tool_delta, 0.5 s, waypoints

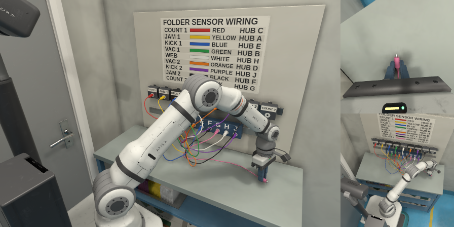R 376 654 717, 4 100 -5, -78 0 -63, 13. Base. Camera 671, -1 43 90, 100 3 0

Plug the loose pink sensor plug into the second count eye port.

R537480410504500433487 B500500500
